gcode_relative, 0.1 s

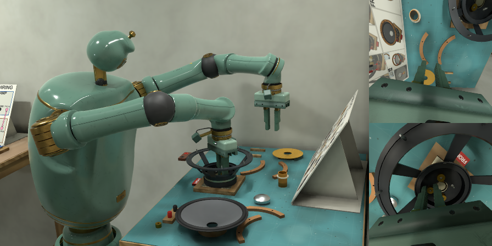R 497 99 55, 0 0 -100, -76 65 0, 15. L 622 283 165, 0 0 -100, -98 18 0, 22. Base. Camera 939 -1210 616, -38 88 -27, 92 38 -7

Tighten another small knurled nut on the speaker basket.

T1 G91 G1 X0.0 Y0.0 Z0.0 A-0.1 B-0.2 C-11.6 S0.0
